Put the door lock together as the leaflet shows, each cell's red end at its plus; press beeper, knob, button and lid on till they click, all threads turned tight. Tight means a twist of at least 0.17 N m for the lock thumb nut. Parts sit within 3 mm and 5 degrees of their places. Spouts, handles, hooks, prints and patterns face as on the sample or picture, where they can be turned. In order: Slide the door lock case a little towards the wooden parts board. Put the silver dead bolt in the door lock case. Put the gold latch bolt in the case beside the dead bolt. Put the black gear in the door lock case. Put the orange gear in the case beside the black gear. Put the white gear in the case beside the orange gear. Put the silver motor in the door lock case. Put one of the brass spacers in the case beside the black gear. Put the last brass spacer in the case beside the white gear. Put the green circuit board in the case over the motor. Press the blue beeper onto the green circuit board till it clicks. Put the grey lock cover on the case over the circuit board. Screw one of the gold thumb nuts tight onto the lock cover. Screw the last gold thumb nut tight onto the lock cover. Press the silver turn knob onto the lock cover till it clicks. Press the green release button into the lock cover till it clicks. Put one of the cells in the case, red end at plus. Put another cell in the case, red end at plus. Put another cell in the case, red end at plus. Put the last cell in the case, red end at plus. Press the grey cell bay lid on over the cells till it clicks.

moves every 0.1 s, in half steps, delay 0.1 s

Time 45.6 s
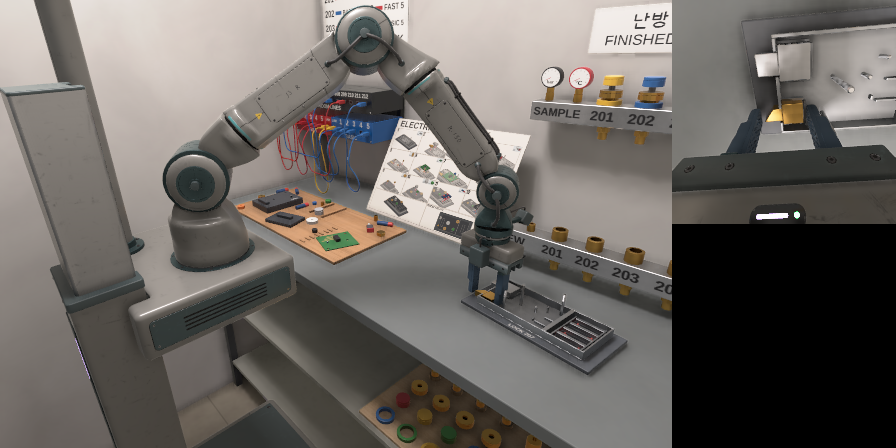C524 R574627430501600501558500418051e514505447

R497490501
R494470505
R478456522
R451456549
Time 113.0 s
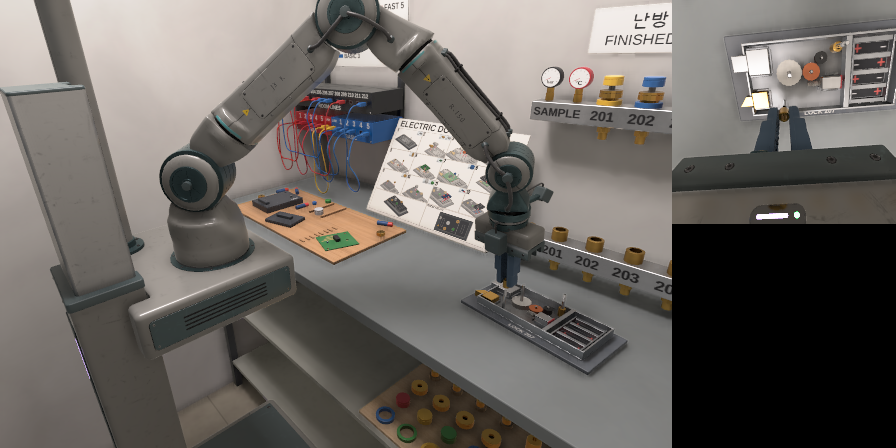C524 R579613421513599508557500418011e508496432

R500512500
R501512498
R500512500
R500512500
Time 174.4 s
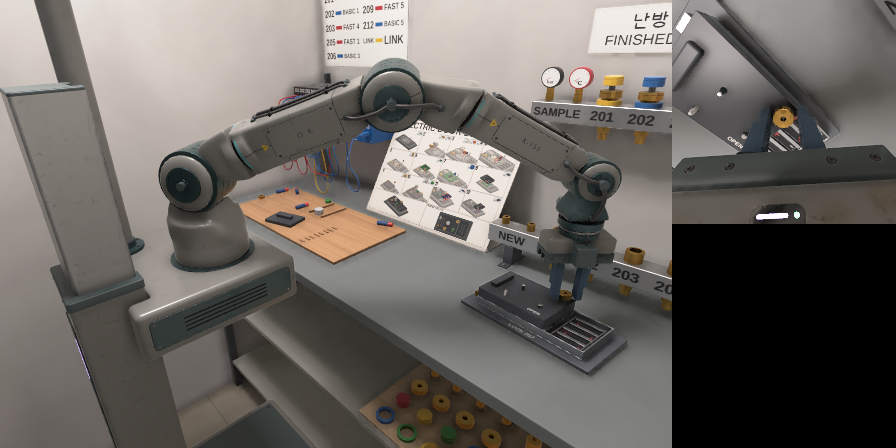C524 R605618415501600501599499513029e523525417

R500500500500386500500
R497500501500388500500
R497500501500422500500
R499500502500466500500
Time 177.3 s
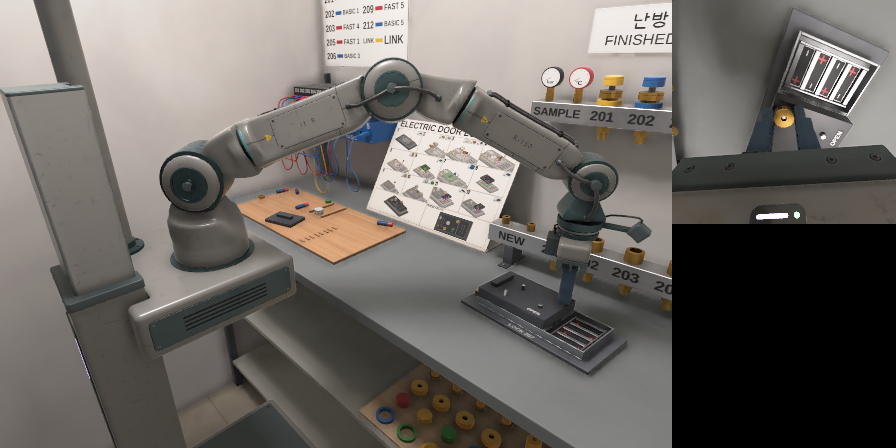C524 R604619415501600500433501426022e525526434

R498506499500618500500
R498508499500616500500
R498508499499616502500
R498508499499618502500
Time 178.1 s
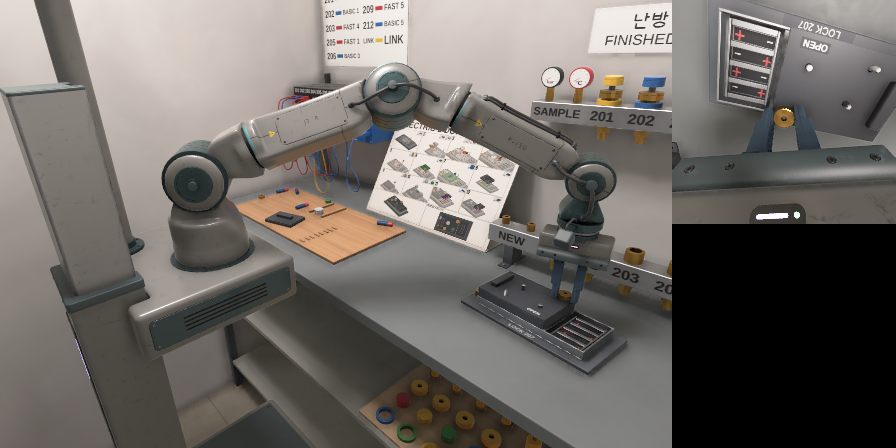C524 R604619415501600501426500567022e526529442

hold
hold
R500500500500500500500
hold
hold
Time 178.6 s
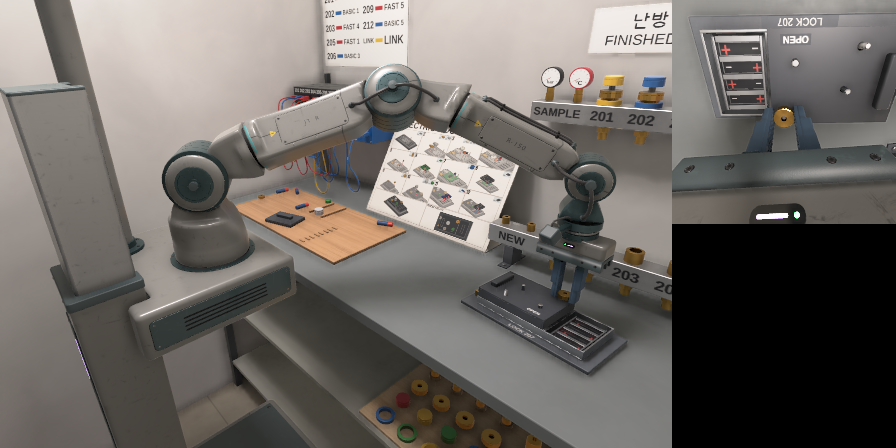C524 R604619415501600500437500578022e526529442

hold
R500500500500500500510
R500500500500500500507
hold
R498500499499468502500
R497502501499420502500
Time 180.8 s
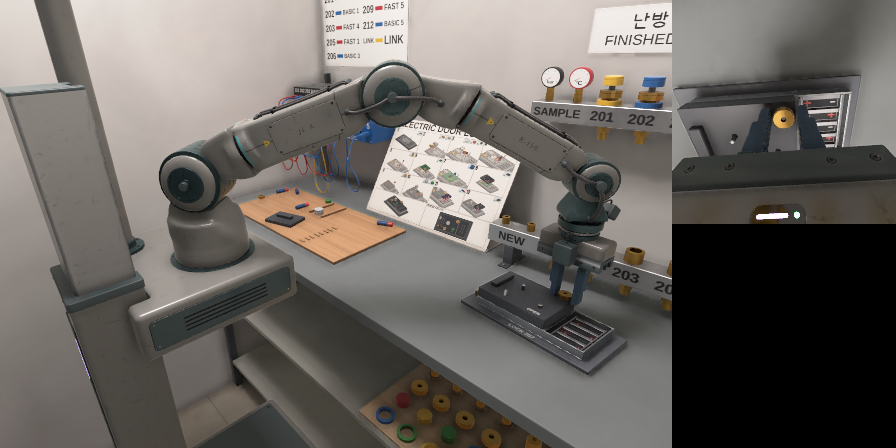C524 R605619415501600501573500432029e524525422

R500500500500384500500
R500500500500386500500
R499500502500386500500
R499500502500384500500
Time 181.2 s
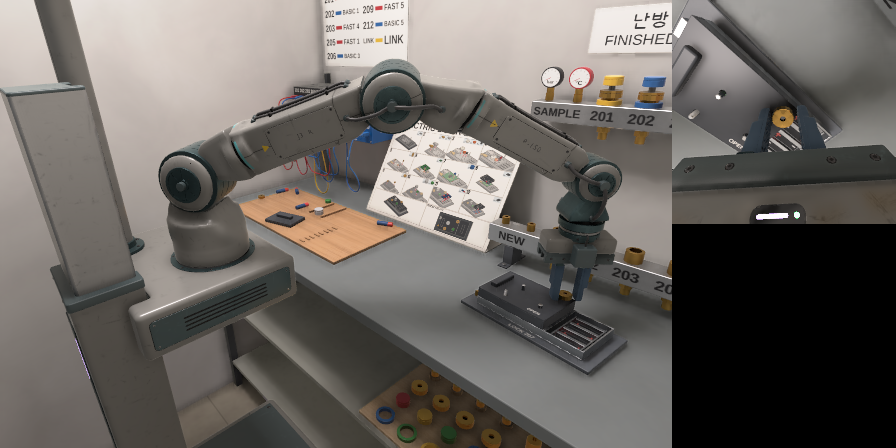C524 R605619415500600501600500498029e523525418

R500500500500384500500
R498500499500384500500
R500500500501414498500
R500500500501458498500
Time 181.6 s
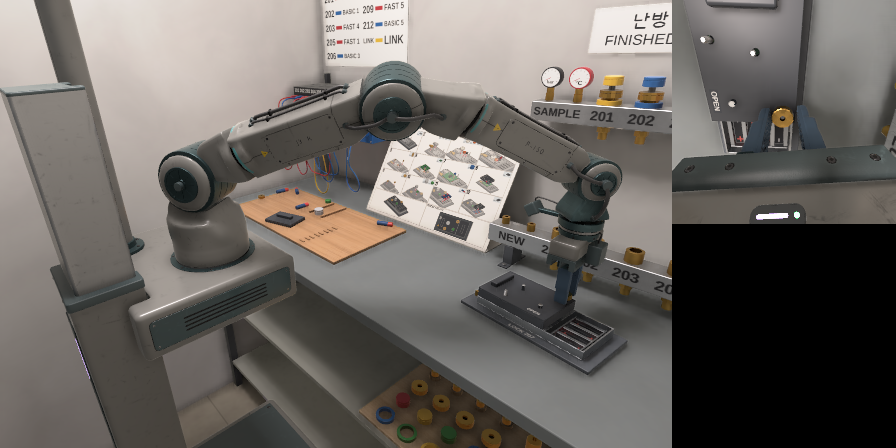C524 R604619415500600500561500579029e523527413

R500498500500490500500
R500498500
hold
R500500500500500500485
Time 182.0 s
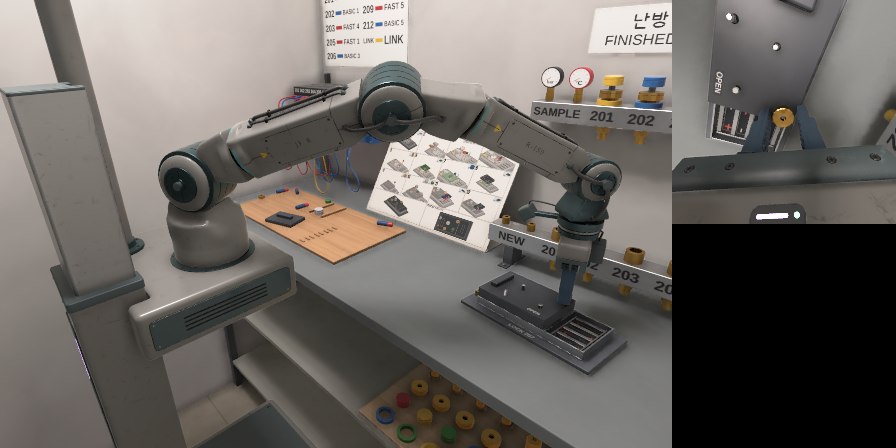C524 R604619415500600500553500585029e522527412

hold
hold
hold
R501500503500502500500
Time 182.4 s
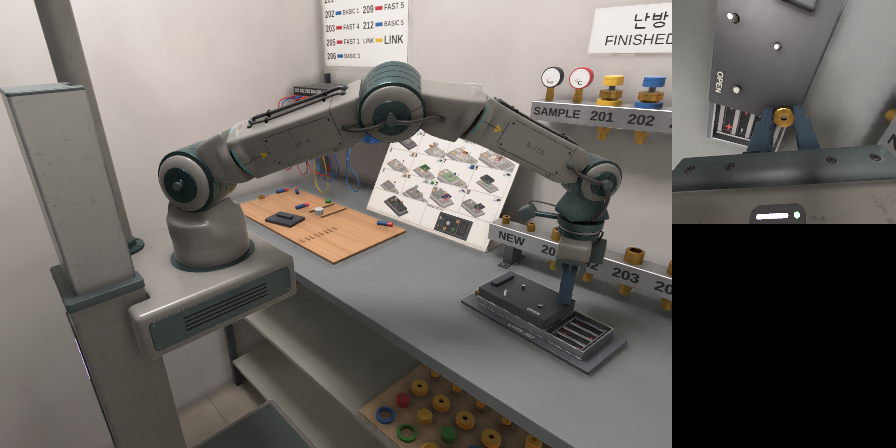C524 R604619415500600500553500585022e522527412

R502502501500530500492
R502504501501572498500
R502504501501604498500
R502504501501616498500
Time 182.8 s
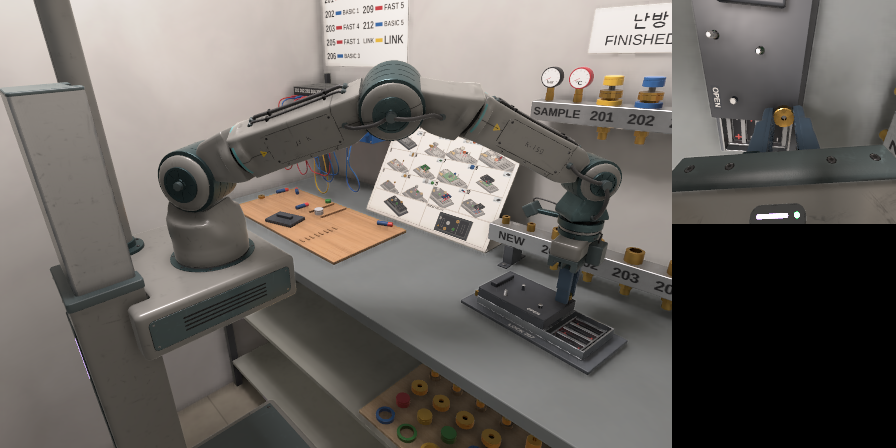C524 R604619415501600500584499554021e523526415

R502504501500618500500
R502506501500618500500
R502506501500618500500
R502506501500618500500
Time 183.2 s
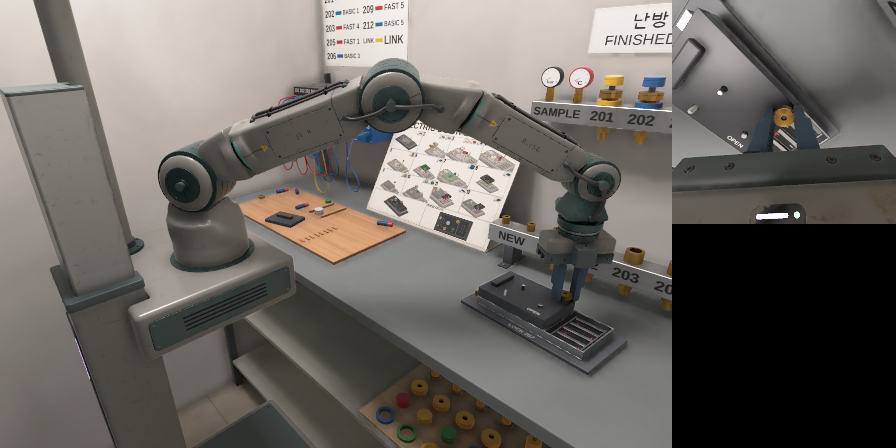C524 R604619415501600501596499473021e523525420

R502506501500616500500
R502506501500616500500
R502506501500618500500
R502506501500618500500
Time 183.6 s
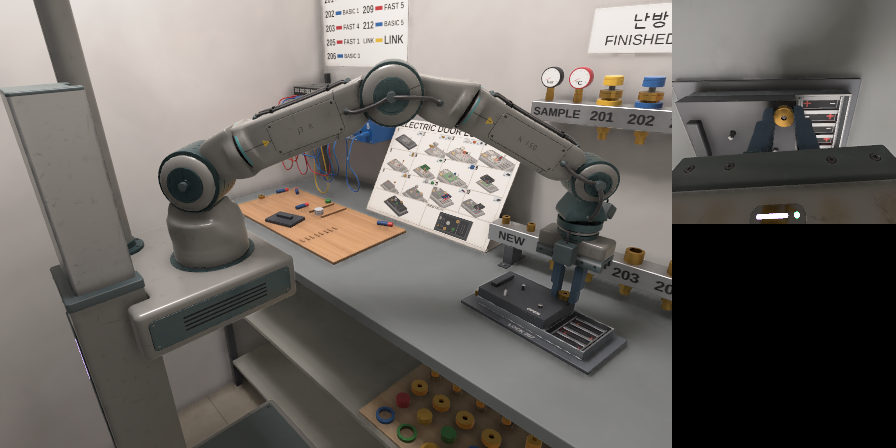C524 R604619415501600501554500416021e524524424

R503506503500618500500
R503506503500618500500
R501506503500618500500
R501506503500616500500
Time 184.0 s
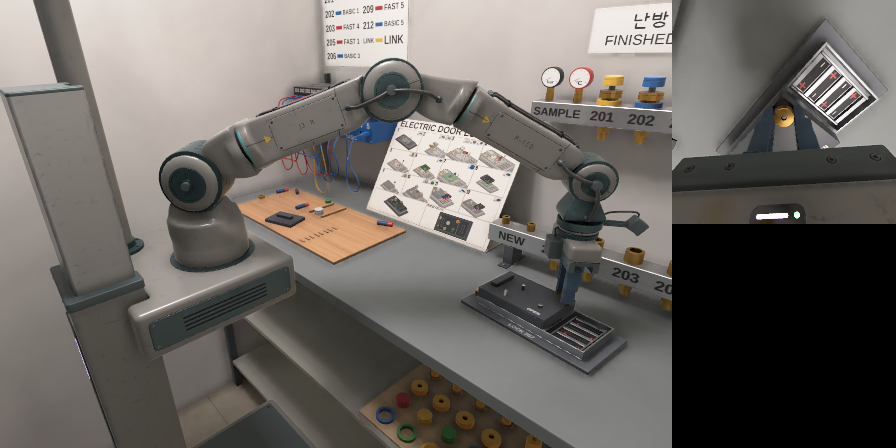C524 R604619415501600500463501407021e525525431

R501506503500616500500
R501508503499618502500
R501508503499618502500
R501508503500618500500
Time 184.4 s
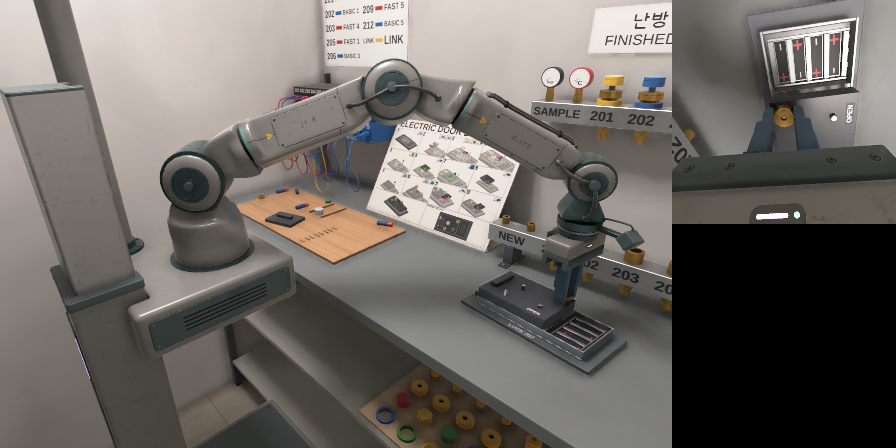C524 R604619415500600500406500466021e526527436

R499508502500618500500
R499508502500618500500
R500508500500616500500
R500508500500616500500
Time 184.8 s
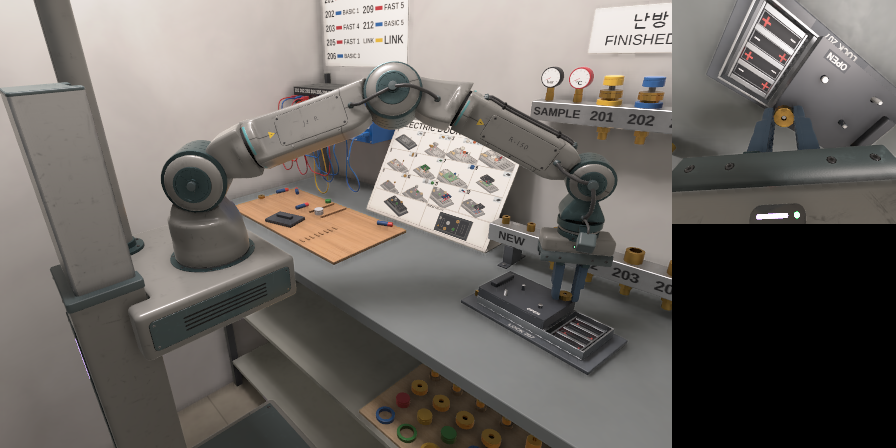C524 R604619415500600500412500547021e526529440

R500508500500588500500
R500508500500544500500
hold
hold
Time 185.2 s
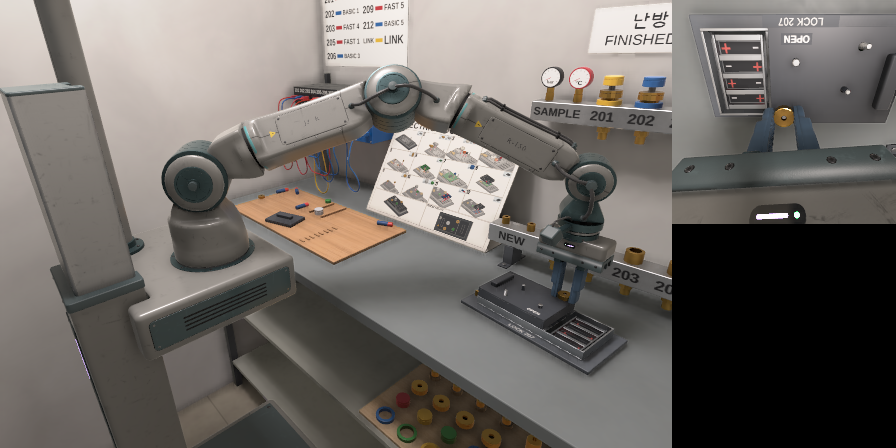C524 R604619415500600501437500577021e526530442

R500500500
hold
hold
hold
hold
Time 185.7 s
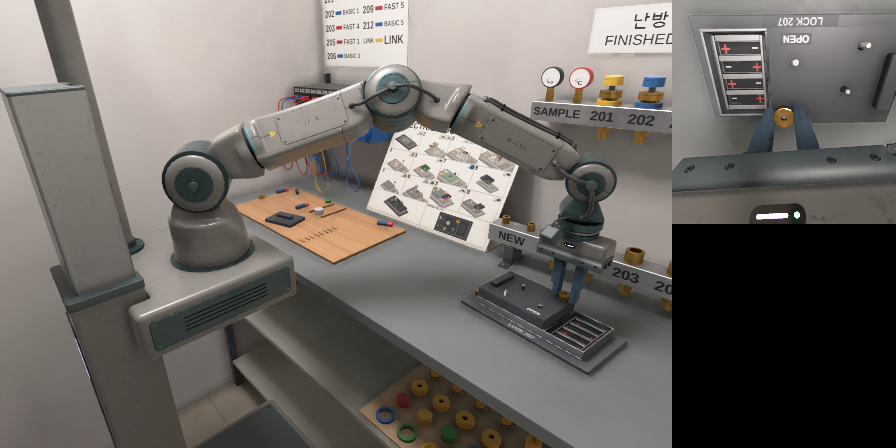C524 R604619415500600501437500577021e526530442

R500500500500500500510
R500500500500500500508
hold
hold
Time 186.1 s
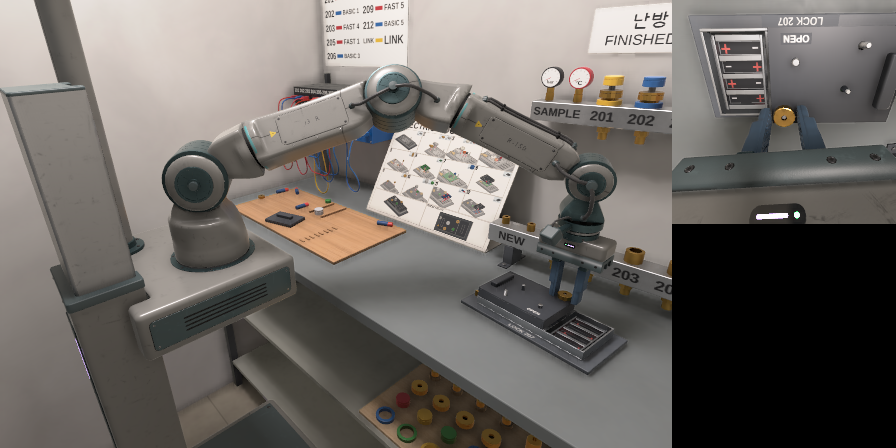C524 R604619415500600501437500577029e526530442

R500502500500488500500
R498504499500464500500
R497504501500446500500
R498500499500438500500
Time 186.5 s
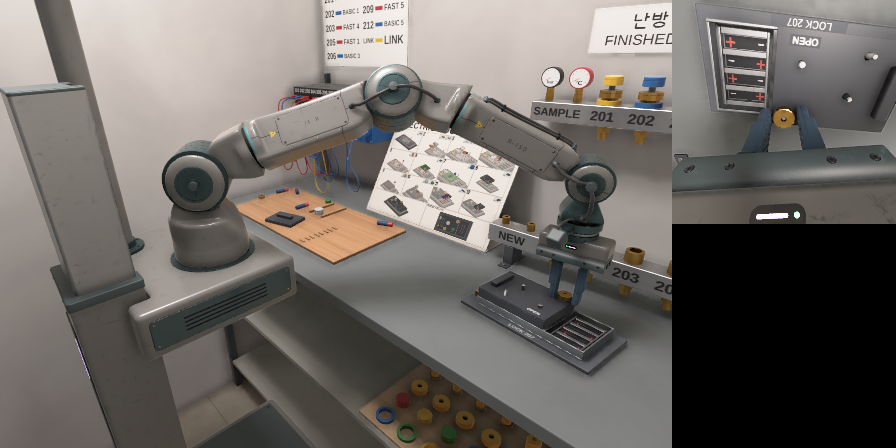C524 R604620415500600500421500562029e526529441

R498498499500428500500
R500498500500406500500
R499498502500388500500
R500500500500382500500
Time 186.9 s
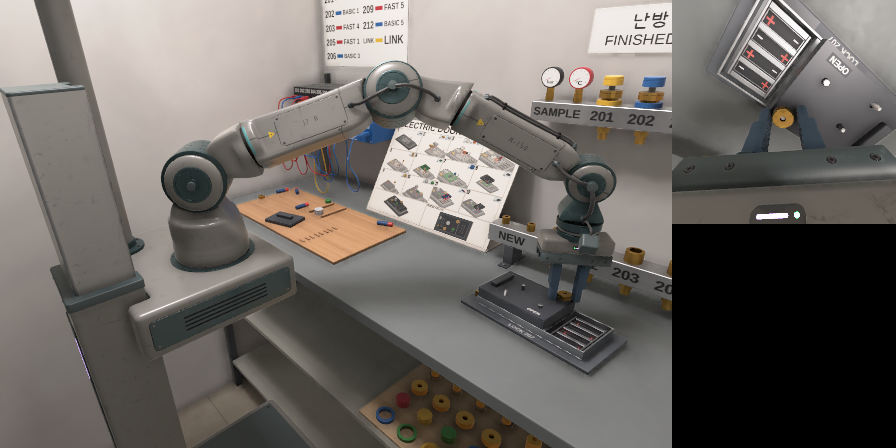C524 R604619415500600500400500501029e526527438

R500500500500380500500
R502498501500380500500
R502498501500380500500
R501500498500382500500
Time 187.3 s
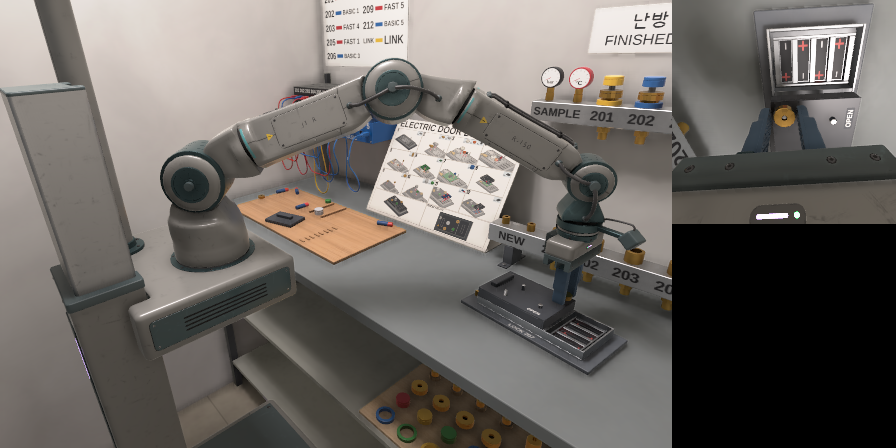C524 R604619415501600500427501432029e525526434

R501500498500382500500
R500500500500380500500
R500500500500380500500
R500500500500382500500
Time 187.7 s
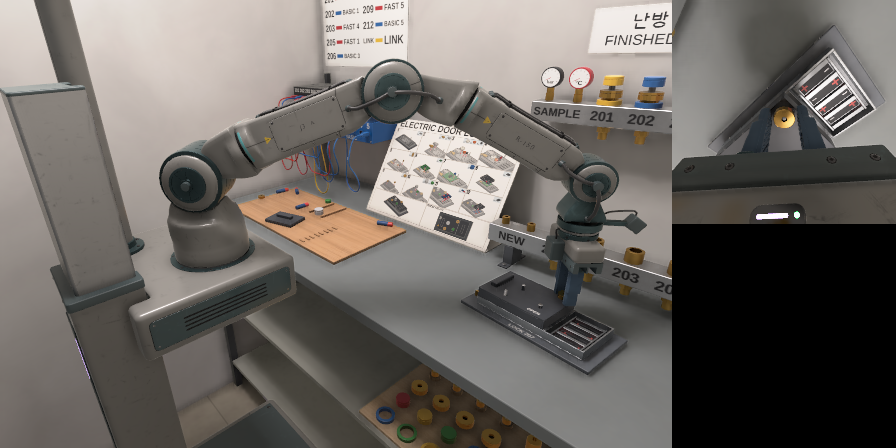C524 R605619415501600500515500401029e524525427

R501498498500382500500
R500498500500380500500
R500500500500380500500
R500500500500380500500
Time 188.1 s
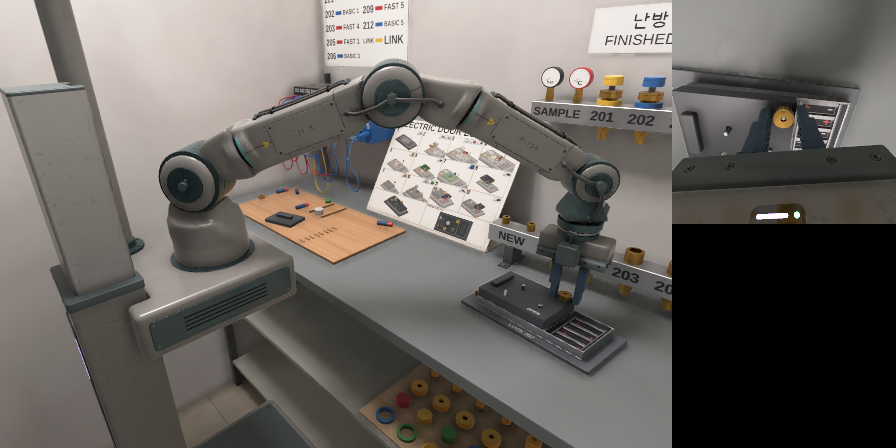C524 R605619415501600500585499447029e524525421

R500500500500380500500
R499500502500380500500
R500500500500382500500
R500500500500382500500
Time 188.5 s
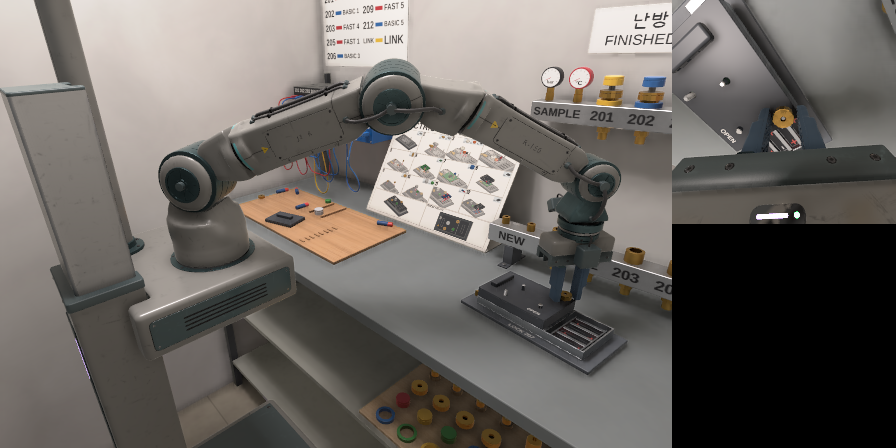C524 R605619415501600501595499531029e523526416

R500500500500402500500
R500500500500446500500
hold
hold
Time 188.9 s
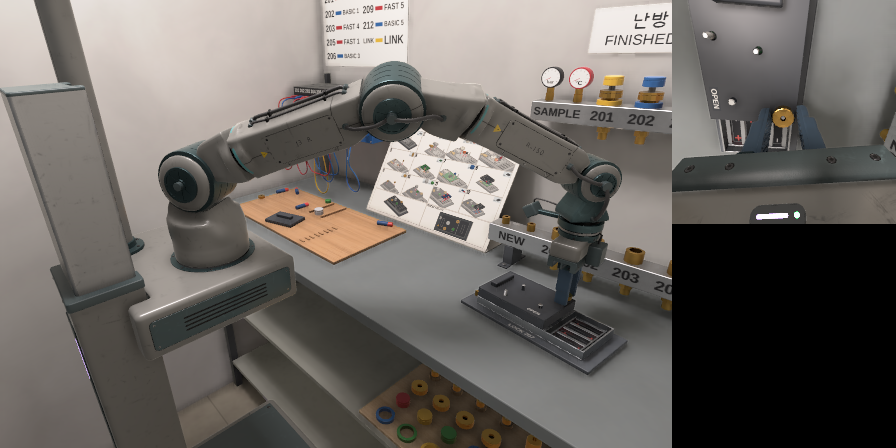C524 R605619415500600500572499569029e523527413

R500500500500502500486
hold
hold
hold
R499500502500504500492
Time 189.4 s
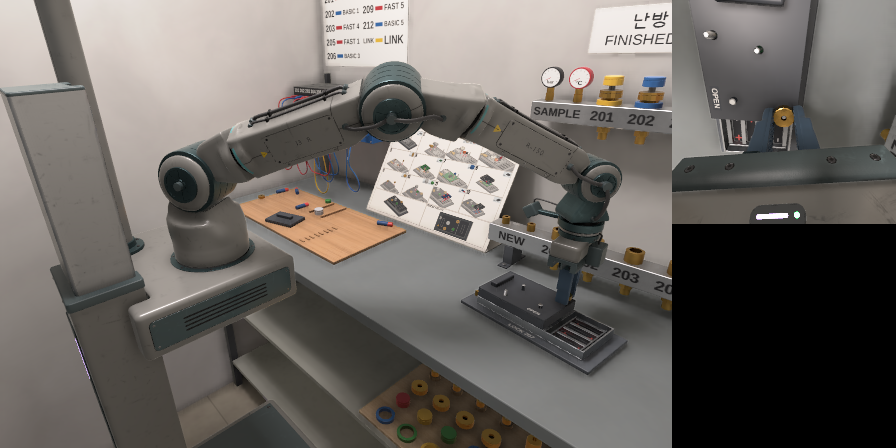C524 R604619414500600500572499569021e523527413

R500502500500538500500
R500504500500578500500
R500504500500602500500
R500504500500610500500
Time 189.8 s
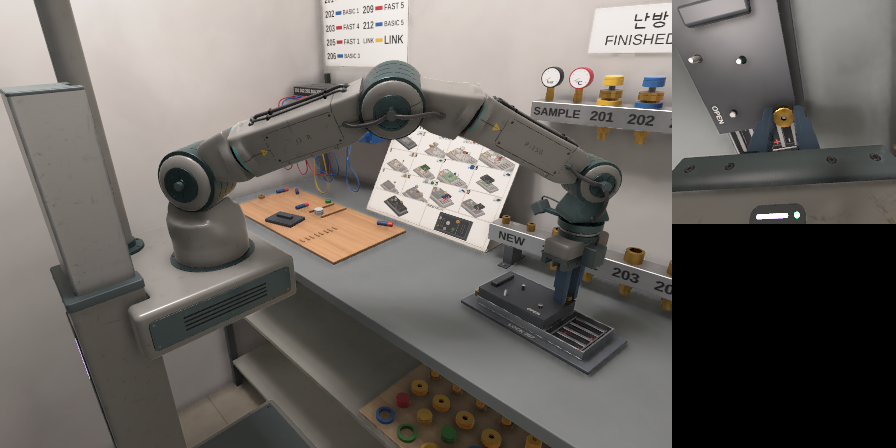C524 R604619414500600501596499529021e523526416

R500504500500612500500
R500504500500612500500
R500504500500612500500
R500504500500612500500
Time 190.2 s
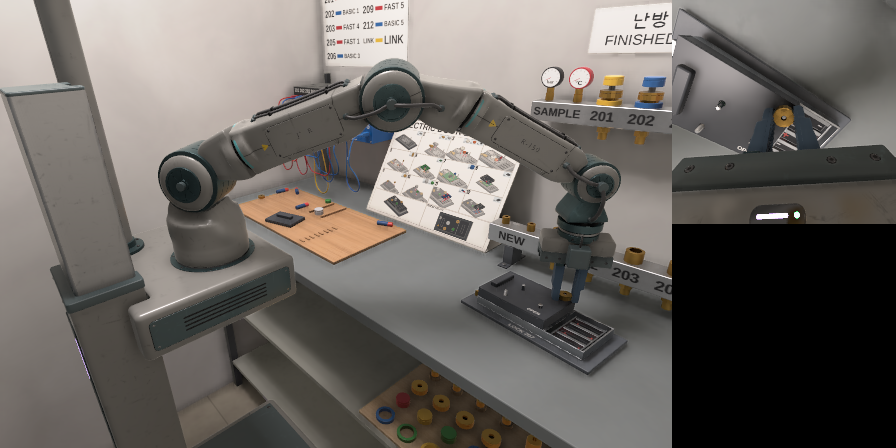C524 R604619415501600501587500451021e524525421

R502504501500610500500
R502504501500610500500
R502504501500612500500
R502504501499612502500
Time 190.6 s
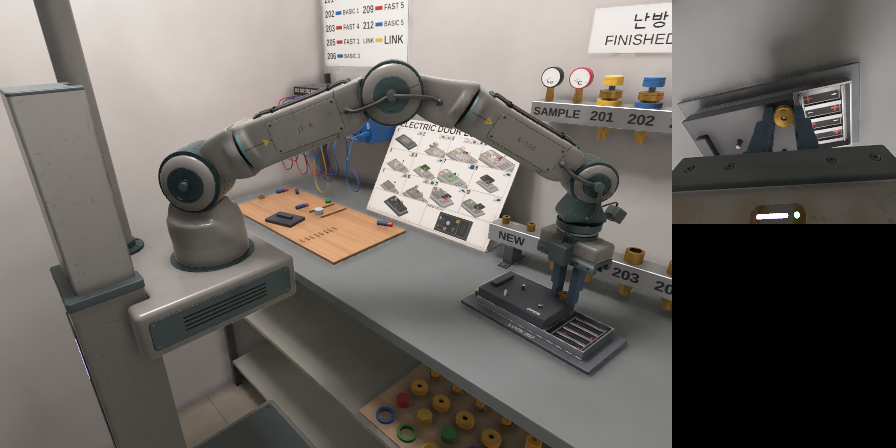C524 R604619415501600501526500403021e524524426

R502504501499612502500
R501504503500610500500
R501504503500610500500
R501506503500612500500
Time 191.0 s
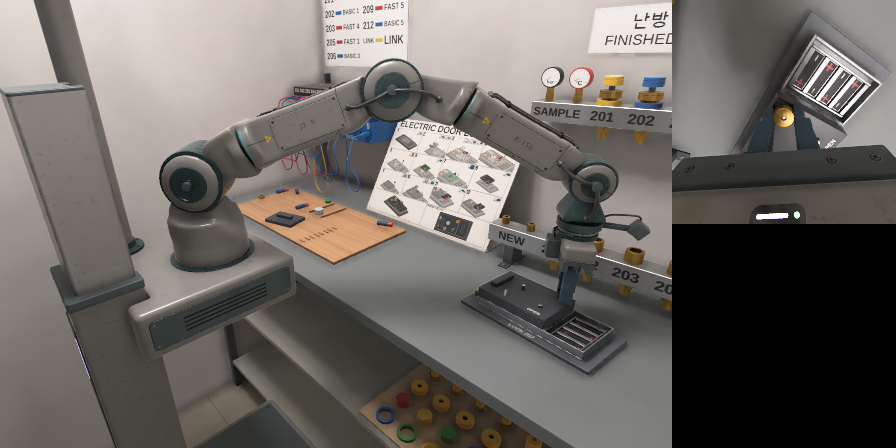C524 R604619415500600501458501409021e525525430

R501506503500612500500
R500506500500610500500
R500506500499610502500
R500506500499612502500
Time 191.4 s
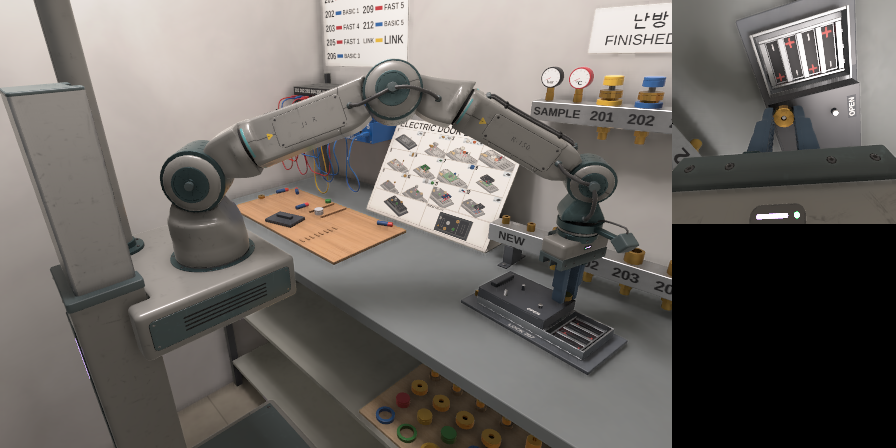C524 R604619415500600501403501477021e526527436

R500506500497612501500
R498506499497612501500
R498506499500612500500
R499504497500606500500
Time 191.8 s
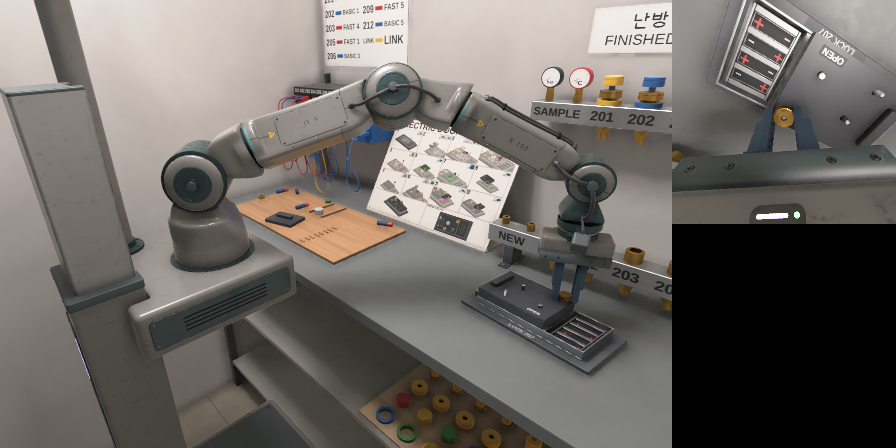C524 R604619415500600500416500554021e526529440

R499504497500570500500
R499504497499530502500
hold
R498504499
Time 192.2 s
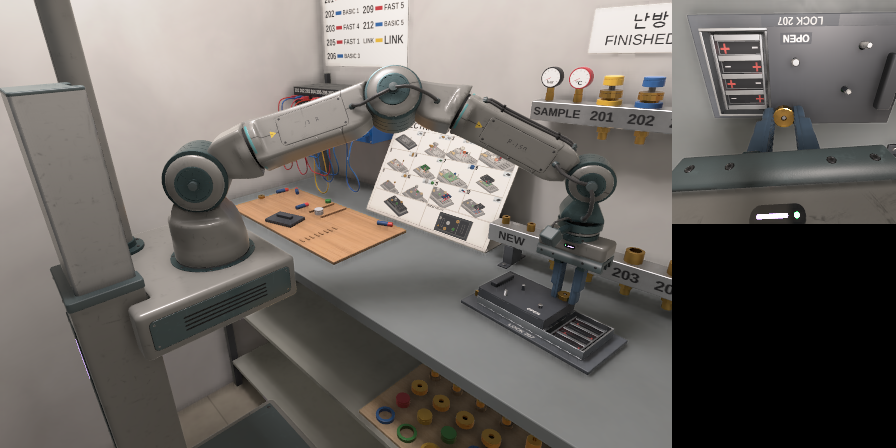C524 R605619415500600500437500578021e526530442

R498504499500500500510
R498504499500500500508
R498502499500496500500
R498502499499476502500
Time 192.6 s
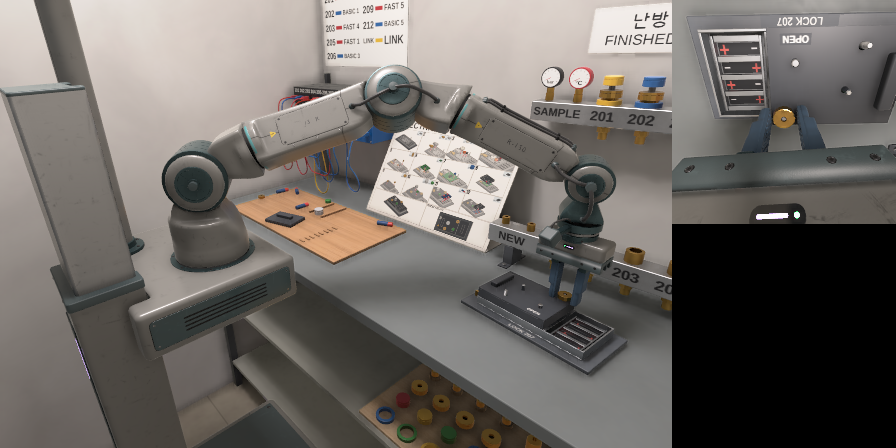C524 R604620415501600500437500577029e526530442

R498500499499454502500
R497500501500442500500
R497500501500436500500
R499498502500416500500
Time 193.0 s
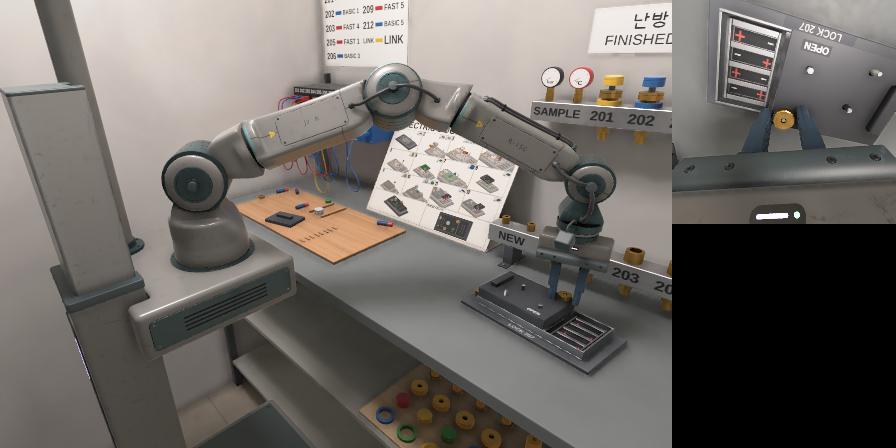C524 R604620415500600500412500548029e526528440

R501498503502396501500
R500498500502386501500
R501500498500384500500
R501500498500384500500
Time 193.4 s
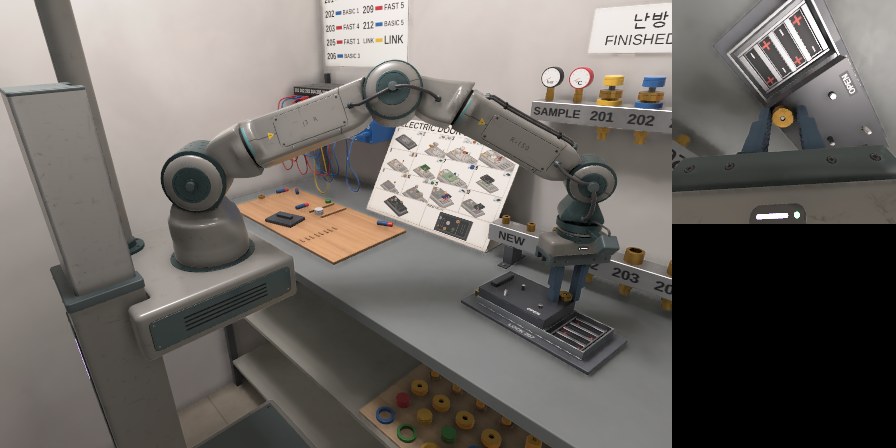C524 R604619415500600500404500471029e525526436

R502498501500384500500
R502498501500384500500
R500498500501382498500
R501500498502382501500
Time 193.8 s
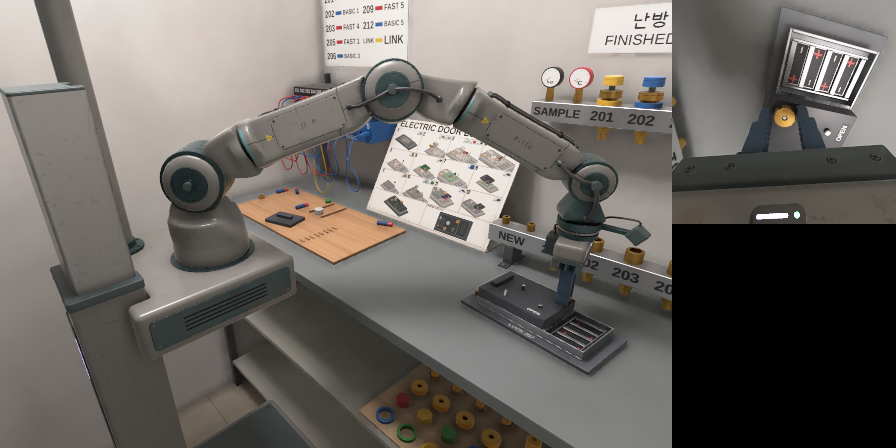C524 R604619415501600500458500409029e525525430

R501500498500384500500
R500502500500384500500
R500500500500388500500
R500498500500426500500
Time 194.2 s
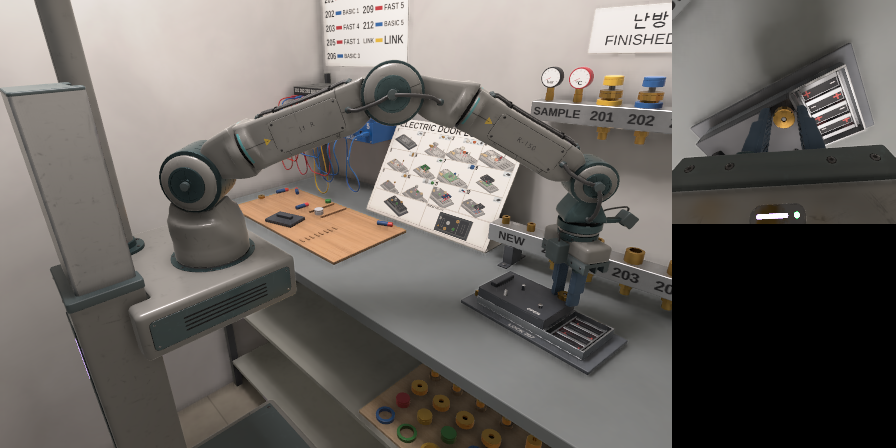C524 R604619415501600500539500408029e524525425

R500500500500470500500
hold
hold
R500500500500502500486
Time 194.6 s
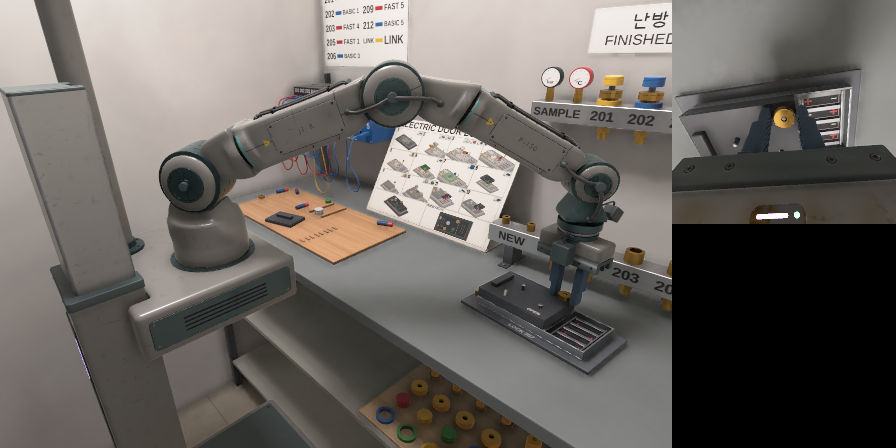C524 R604619415501600500551500414029e524525424

hold
hold
hold
hold
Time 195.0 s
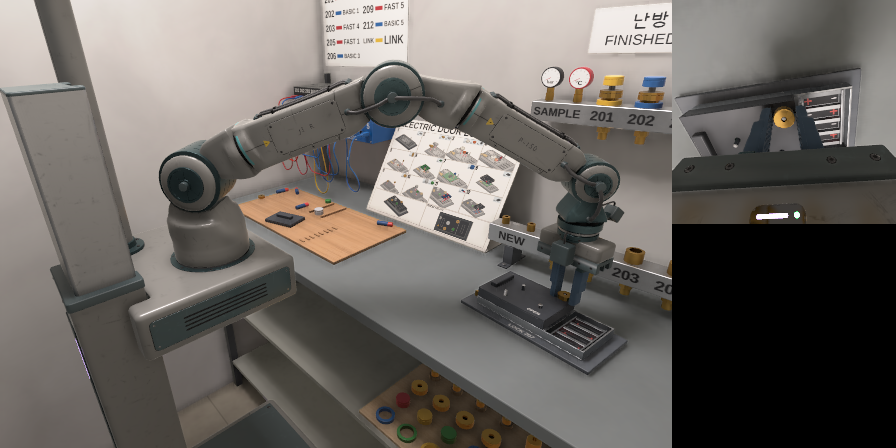C524 R604619415501600500551500414022e524525424

hold
R500500500500504500500
R500502500500542500492
R500504500500586500500
R499504502500612500500
